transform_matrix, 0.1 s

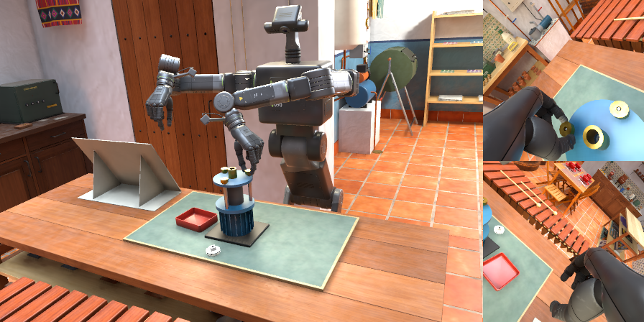R 499 -296 1190, 0 0 -100, 99 15 0, 21, tips 15 22 124, 15 71 125, 6 44 74, -10 40 66, -22 39 60. L 538 47 1073, 0 -1 -100, -33 -94 0, 9, tips 15 -30 124, 15 -64 125, 7 -44 64, -10 -41 57, -22 -41 51. Base. Camera 1572 613 1519, -82 -47 -33, -47 88 -7
right matrix: -0.146 0.989 -0.003 0.499 0.989 0.146 0.000 -0.296 0.000 -0.003 -1.000 1.190; gripper: 0.021; thumb: 0.015 0.022 0.124; index: 0.015 0.071 0.125; middle: 0.006 0.044 0.074; ring: -0.010 0.040 0.066; little: -0.022 0.039 0.060
left matrix: 0.944 -0.330 0.001 0.538 -0.330 -0.944 -0.005 0.047 0.002 0.005 -1.000 1.073; gripper: 0.009; thumb: 0.015 -0.030 0.124; index: 0.015 -0.064 0.125; middle: 0.007 -0.044 0.064; ring: -0.010 -0.041 0.057; little: -0.022 -0.041 0.051
base: 0.000 0.000 0.000

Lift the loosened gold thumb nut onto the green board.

right matrix: -0.146 0.989 -0.003 0.499 0.989 0.146 0.000 -0.296 0.001 -0.003 -1.000 1.190; gripper: 0.020; index: 0.015 0.072 0.125; little: -0.021 0.039 0.059
left matrix: 1.000 0.004 -0.001 0.538 0.004 -1.000 0.005 0.046 -0.001 -0.005 -1.000 1.074; gripper: 0.000; thumb: 0.016 -0.041 0.121; index: 0.016 -0.055 0.123; middle: 0.007 -0.045 0.062; ring: -0.011 -0.042 0.056; little: -0.021 -0.041 0.051
